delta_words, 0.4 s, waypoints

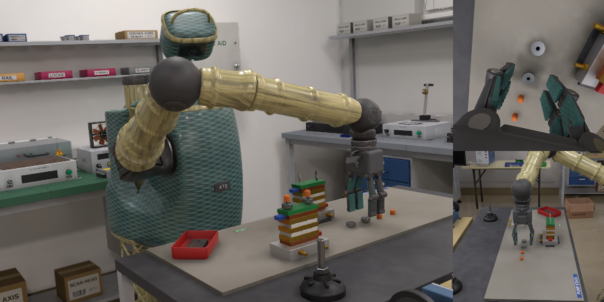R 331 358 1299, 0 100 1, -56 -1 83, 56. Camera 410, -1 15 99, 100 6 0

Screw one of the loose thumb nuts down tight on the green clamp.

R down 13 tipaway 0 close 14
